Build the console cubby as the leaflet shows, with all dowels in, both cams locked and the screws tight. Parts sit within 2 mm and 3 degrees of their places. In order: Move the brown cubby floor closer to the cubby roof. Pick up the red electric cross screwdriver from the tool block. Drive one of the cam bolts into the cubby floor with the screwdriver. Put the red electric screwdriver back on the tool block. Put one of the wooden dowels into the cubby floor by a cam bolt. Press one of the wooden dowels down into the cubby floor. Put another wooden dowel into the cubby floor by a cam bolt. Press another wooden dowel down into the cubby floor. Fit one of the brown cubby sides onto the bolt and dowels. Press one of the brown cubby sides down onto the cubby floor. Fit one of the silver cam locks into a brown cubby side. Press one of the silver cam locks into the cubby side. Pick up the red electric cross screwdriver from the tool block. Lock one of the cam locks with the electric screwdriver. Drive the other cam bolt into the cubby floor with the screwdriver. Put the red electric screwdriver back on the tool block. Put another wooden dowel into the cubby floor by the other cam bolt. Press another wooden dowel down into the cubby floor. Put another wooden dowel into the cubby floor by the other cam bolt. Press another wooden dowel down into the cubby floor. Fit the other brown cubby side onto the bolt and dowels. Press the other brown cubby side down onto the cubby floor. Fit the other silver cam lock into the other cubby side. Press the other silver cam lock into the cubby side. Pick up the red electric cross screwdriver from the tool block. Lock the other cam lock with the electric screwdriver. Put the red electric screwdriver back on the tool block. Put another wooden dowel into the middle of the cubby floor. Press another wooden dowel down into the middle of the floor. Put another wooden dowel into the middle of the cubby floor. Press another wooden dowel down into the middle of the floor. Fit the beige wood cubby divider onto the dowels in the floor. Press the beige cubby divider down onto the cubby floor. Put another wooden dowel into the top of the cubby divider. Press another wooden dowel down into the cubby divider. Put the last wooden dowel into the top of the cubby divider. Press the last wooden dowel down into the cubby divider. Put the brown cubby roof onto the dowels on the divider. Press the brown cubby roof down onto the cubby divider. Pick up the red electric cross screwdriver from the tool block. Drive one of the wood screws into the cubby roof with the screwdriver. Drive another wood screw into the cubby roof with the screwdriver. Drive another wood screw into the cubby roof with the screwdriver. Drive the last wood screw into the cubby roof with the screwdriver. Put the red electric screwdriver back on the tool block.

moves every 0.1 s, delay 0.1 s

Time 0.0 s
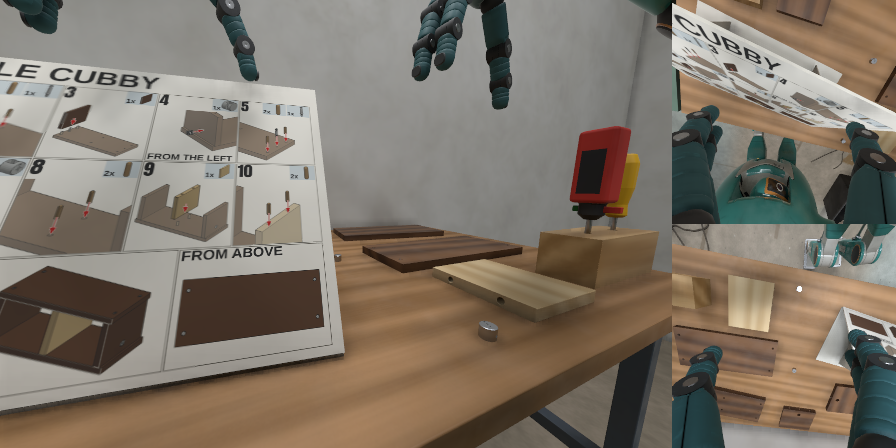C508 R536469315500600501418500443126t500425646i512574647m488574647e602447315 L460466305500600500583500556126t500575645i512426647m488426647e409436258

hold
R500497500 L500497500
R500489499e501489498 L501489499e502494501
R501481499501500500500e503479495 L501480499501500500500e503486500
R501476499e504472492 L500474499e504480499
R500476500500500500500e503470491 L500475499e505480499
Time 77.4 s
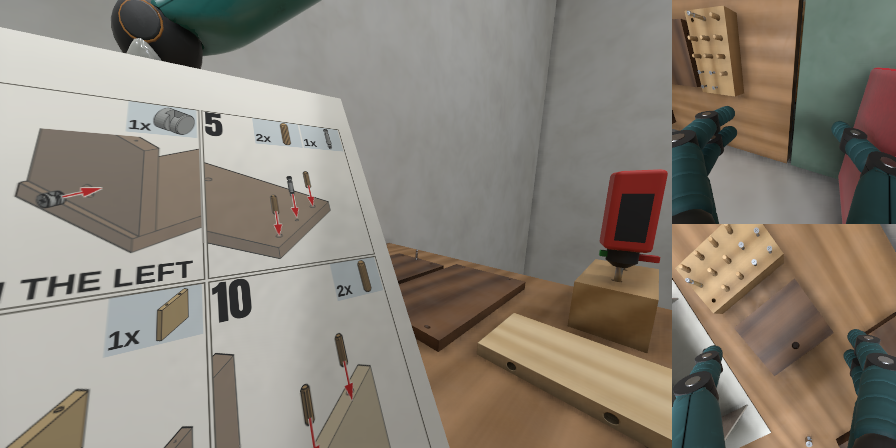C508 R440518313475597500499500600126t500425646i512574647m488573647e519425318 L361518279527594519422533447101t500559645i512442647m488442647e377442203

R498501499500502499500t500510500i500490500m500490500
R496502496500505498500t500512500i500488500m500488500
R489503491500510496500t500510499i500490499m500489499
R481505487500516495500t500508499i500490499m500489499
R474507482499522493500t500506500i500489500m500488500e462510481
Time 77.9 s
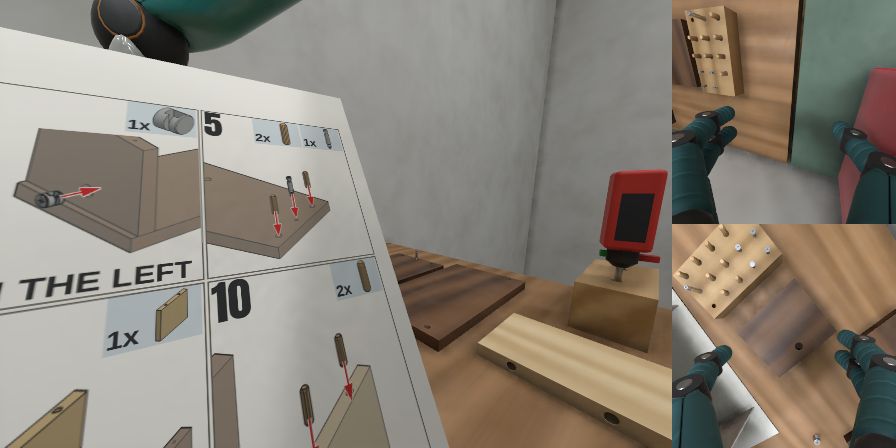C508 R438519311478598502507500600107t500437646i512562647m488561647e514425315 L361518279527595519422533447101t500559645i512442647m488442647e377442203

R469508479498525491500t500506500i500488500m500487500e457518479
R467509477497526491500t500506500i500488499m500487496
R467509477496526492500t500507500i500488495m500487492
R473510481496522494500t500508500i500488489m500486485
R480512486497516496500t500509499i500487486m500488489
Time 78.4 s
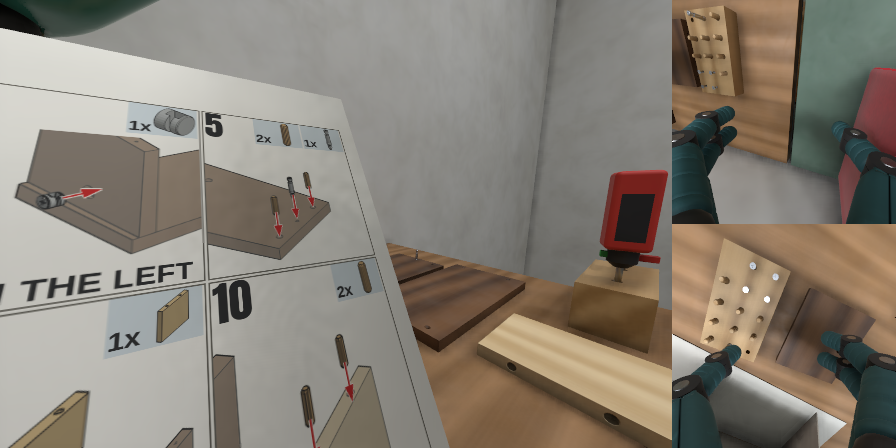C508 R422523300496600502551500586078t500447646i512543645m488540642e492434303 L361518279527595519422533447101t500559645i512442647m488442647e377442203

R489513492499509498500t500509495i500489489m500490493
R496513497t500510491i500490495m500491498
R499509500t500510487i500491498m500488499
Rt500511489i500488500m500494500
Rt500509493i500495500m500495500
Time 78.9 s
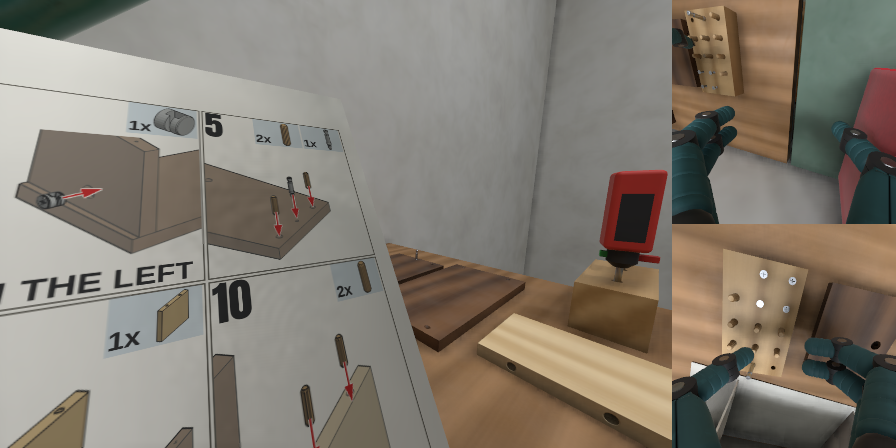C508 R416530296500600500564500577044t500463637i512525631m488523631e485443298 L361518279527594519422533447101t500559645i512442647m488442647e377442203

Rt500507497i500495500m500497500
Rt500506499
Rt500505500
Rt500507500m500499500
Rt500506500i500499500
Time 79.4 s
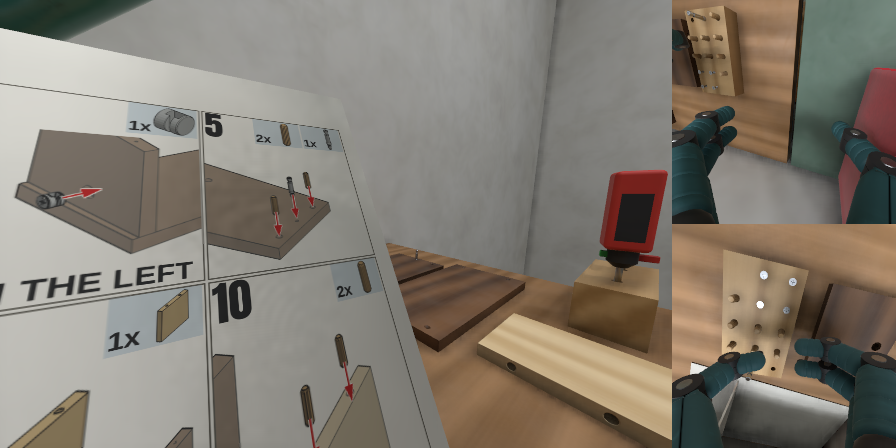C508 R416530296500600500564500577025t500475629i512517631m488517631e485442299 L361518279527594519422533447101t500559645i512442647m488442647e377442203

Rt500505500
R500501500t500501499i500498499m500498499
R500505500t500502500i500499500m500499500
R499509499t500502499i500498499m500498499
R499513499t500502500i500501500m500501500e497505497
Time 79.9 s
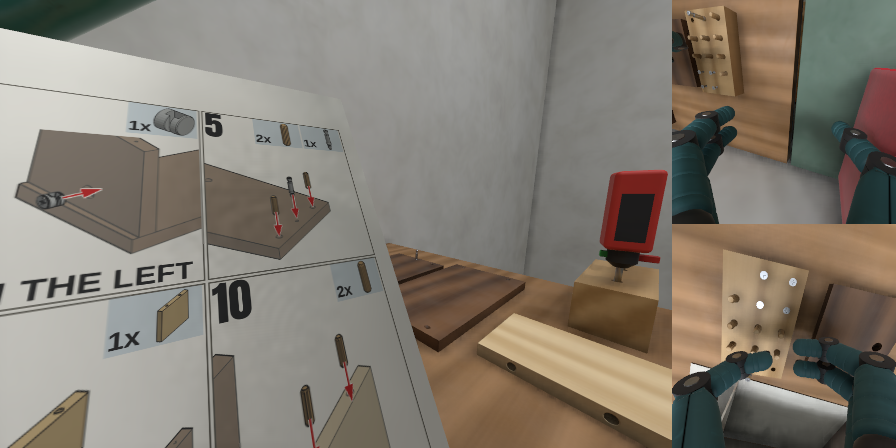C508 R416530296500600500564500577018t500481629i512516630m488516630e485443299 L361518279527594519422533447101t500559645i512442647m488442647e377442203

R499516499i500501500
R499516498
R500514499
R500511500
R500507500
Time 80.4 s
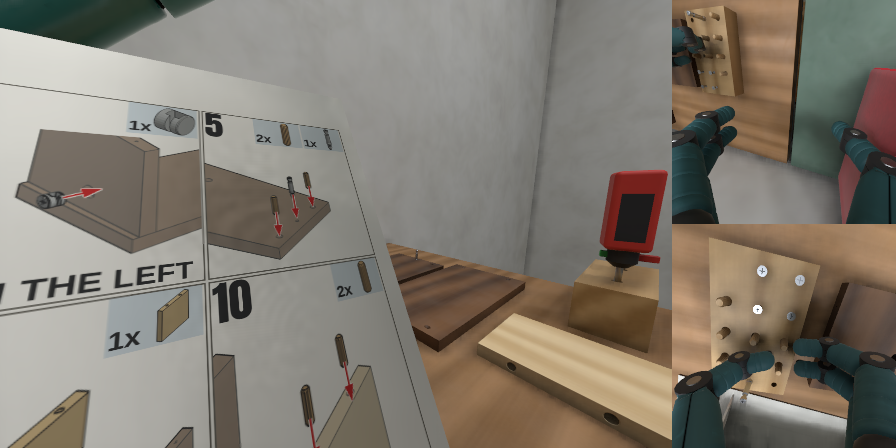C508 R416538295500600500564500577016t500482629i512516630m488517630e482447298 L361518279527594519422533447101t500559645i512442647m488442647e377442203

R500503500
R500501500
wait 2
Rt500503500i500497500m500497500
Rt500505500i500495500m500495500
hold
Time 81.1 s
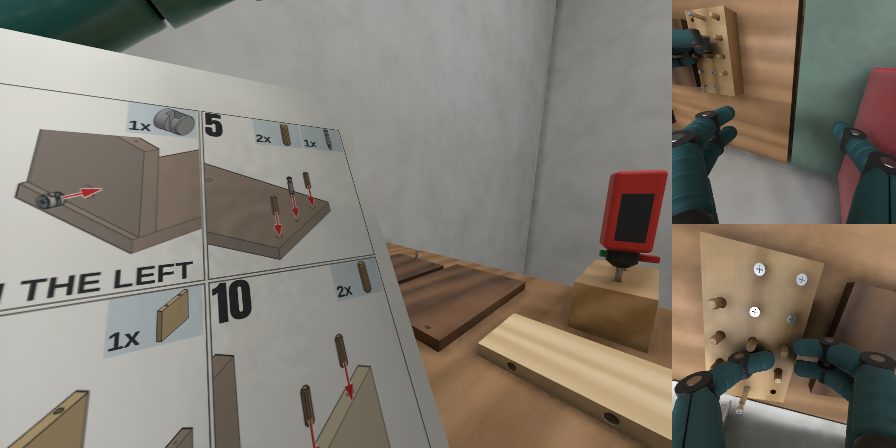C508 R416540295500600500564500577015t500483629i512516630m488516630e482449298 L361518279527594519422533447101t500559645i512442647m488442647e377442203

Rt500504500i500495500m500495500
Rt500499500i500499500m500499500
Rt500501499i500498499m500498499
Rt500499500i500499500m500499500
Rt500502499i500498499m500498499
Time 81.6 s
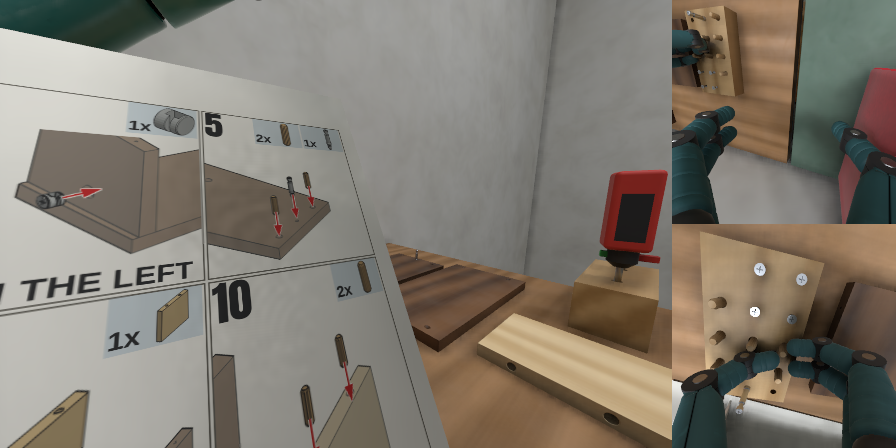C508 R416540295500600500564500577006t500487629i512511630m488511630e482449298 L361518279527594519422533447101t500559645i512442647m488442647e377442203

Rt500503499i500497499m500497499
Rt500500501i500500501m500500501
Rt500501500i500499500m500499500
Rt500503499i500497499m500498499
Rt500503498
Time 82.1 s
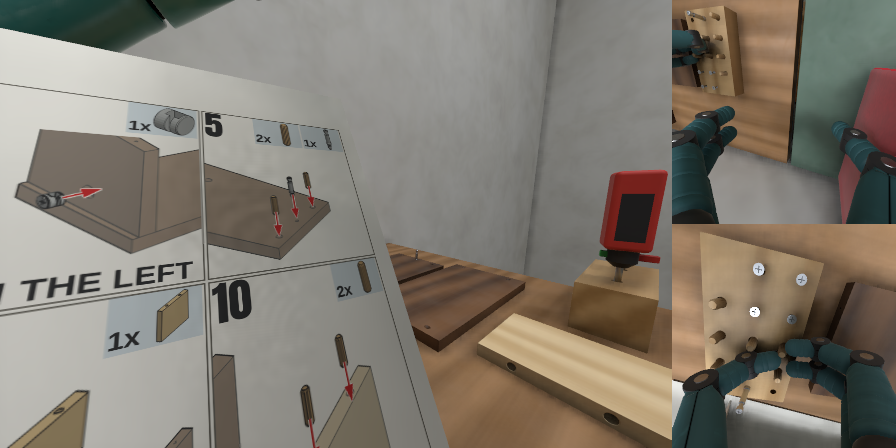C508 R416540295500600500564500577003t500489629i512509630m488509630e482449298 L361518279527594519422533447101t500559645i512442647m488442647e377442203

Rt500503499m500498499
Rt500502499m500499500
R500496500t500501500
R500492500i500498499m500501501
R500488500
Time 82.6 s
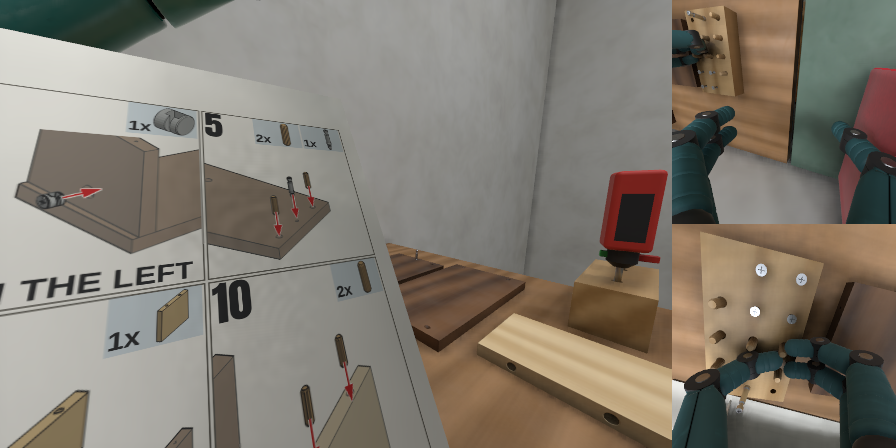C508 R416540295500600500564500577001t500490629i512509630m488507629e482448298 L361518279527594519422533447101t500559645i512442647m488442647e377442203

R500486500t500500501i500499500
R500485500499500500500
R500486500
R500491500m500501501
R500497500t500500499
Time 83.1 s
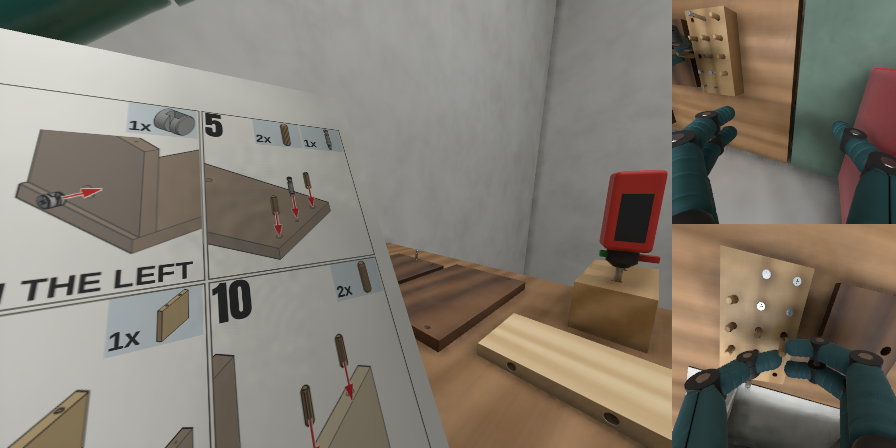C508 R416532295500600499564501577001t500489630i512509631m488507630e484444299 L361518279527594519422533447101t500559645i512442647m488442647e377442203

hold
hold
R504496503500497500500
R511491507500492500500e510487506
R524488517500486500500e520481516
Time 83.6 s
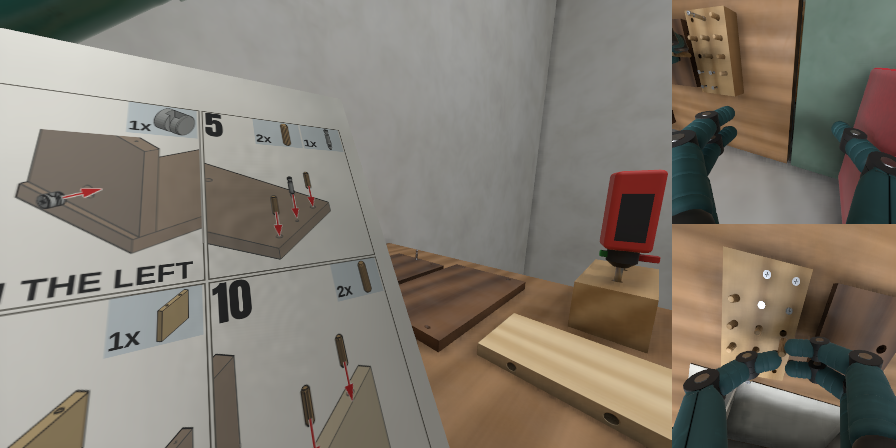C508 R417531296500600499562500578002t500489629i512509631m488508631e485443299 L361518279527594519422533447101t500559645i512442647m488442647e377442203

R537489525500481500500e531479526
R546490531500477500500e540480532
R550494533500474499500e545484532
R551495534499473500500e547489531
R552497535499474499500
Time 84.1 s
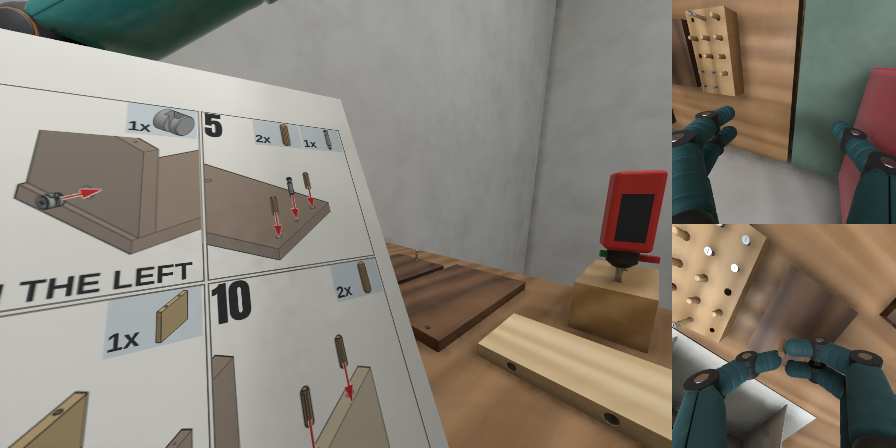C508 R437526309499600500529500596002t500489629i512509631m488508631e503433312 L361518279527594519422533447101t500559645i512442647m488442647e377442203

R552497535500474499500
R552498534500474499500
R552498534500474499500e553501518
R552499534500474499500e552502513
R552499534499474500500e552505510
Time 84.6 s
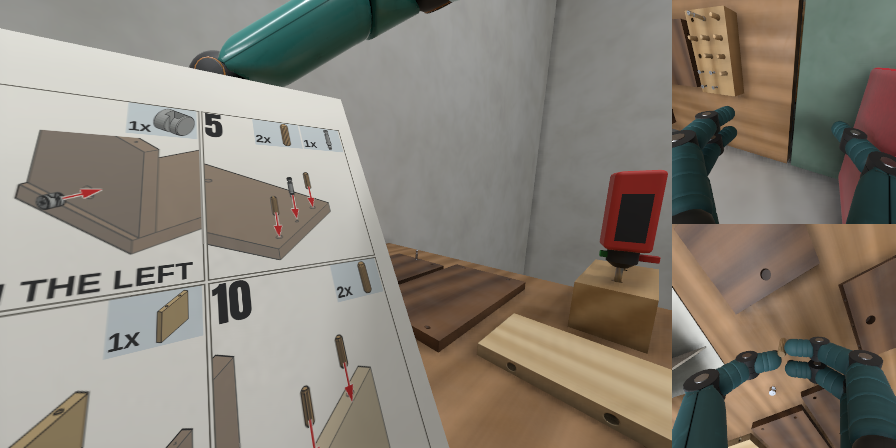C508 R466524328500600500480500598002t500489629i512509631m488508631e532432326 L361518279527594519422533447101t500559645i512442647m488442647e377442203

R552500535499473500500e552509508
R552500535500473499500e550509504
R552500534500474499500e547509500
R552501534500474499500
R551501534500474500500
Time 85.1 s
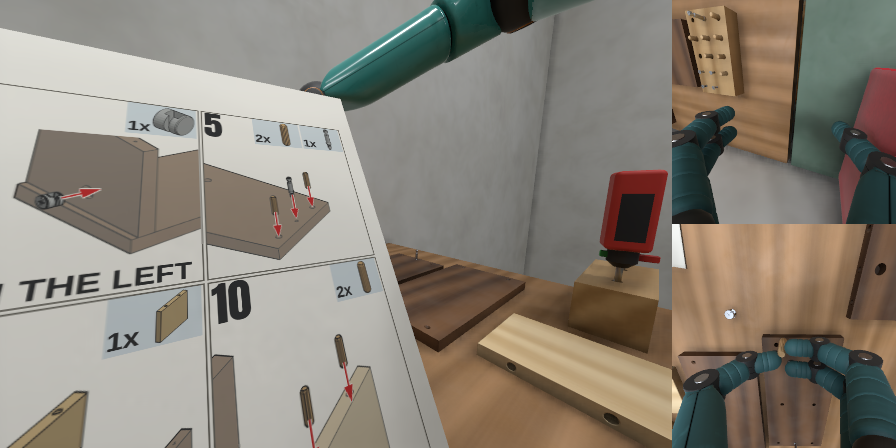C508 R495524347499600500435500576002t500489629i512509631m488508631e560436329 L361518279527594519422533447101t500559645i512442647m488442647e377442203

R551501535500473500500
R551501534500473499500
R552501534500474499500
R552502535500474500500
R552503534500473500500
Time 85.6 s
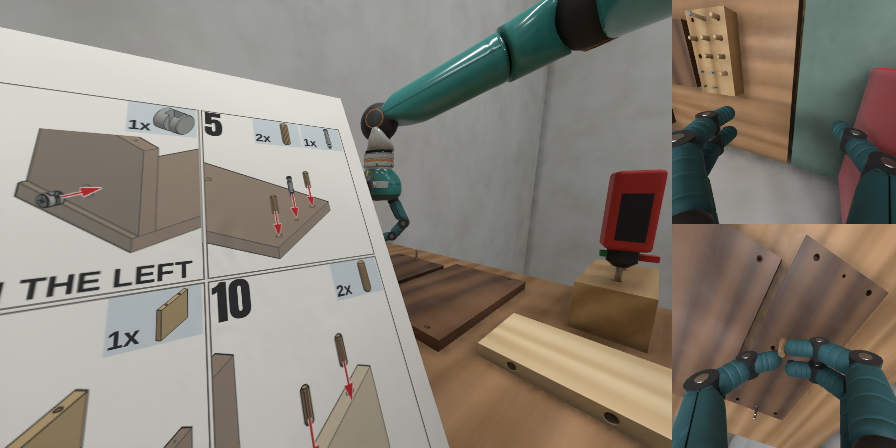C508 R523524366500600500407500536002t500489629i512509631m488508631e582443326 L361518279527594519422533447101t500559645i512442647m488442647e377442203

R551504534500473499500
R551506534500473499500
R549508533500473500500
R541513527500477500500e499507503
R530518520500482500500e494505505
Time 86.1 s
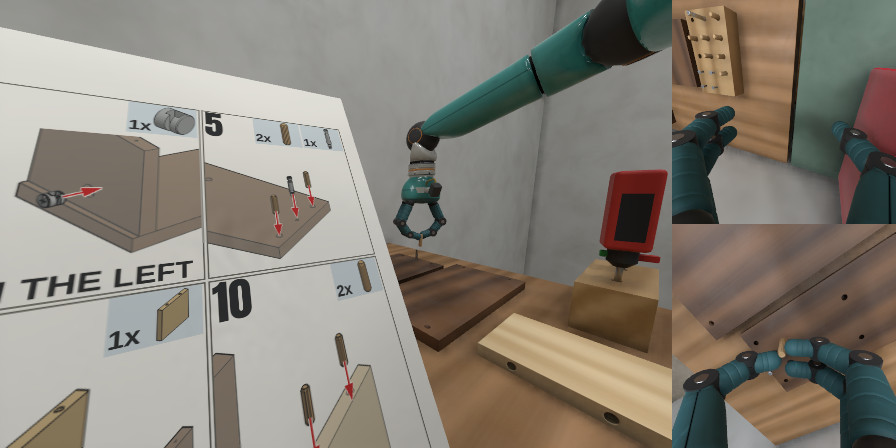C508 R552527384499600499401499487002t500489629i512509631m488508631e589449324 L361518279527594519422533447101t500559645i512442647m488442647e377442203

R515518511500489500500e495507505
R505516503e497505503
R500510500
hold
hold
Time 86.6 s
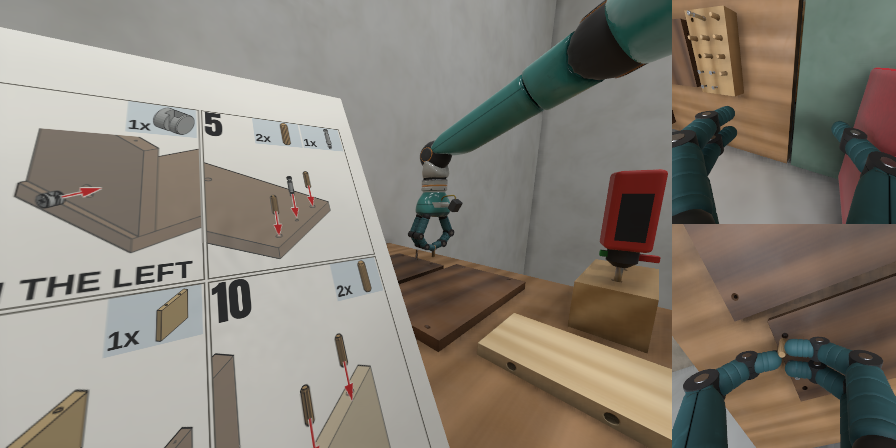C508 R560536390499600499405499470002t500489629i512509631m488508631e587452326 L361518279527594519422533447101t500559645i512442647m488442647e377442203

R500500499501500500500
hold
R500500500
hold
R499502500498500499500
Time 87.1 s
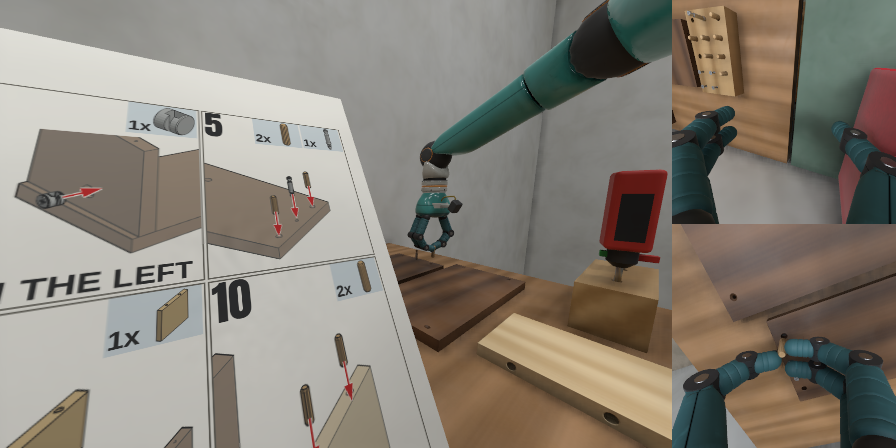C508 R560536390500600500405500470002t500489629i512509631m488508631e587452326 L361518279527594519422533447101t500559645i512442647m488442647e377442203

R499504500497500498500
R499506500496500498500
R499506500496500498500
R499506500498500498500
R500505500
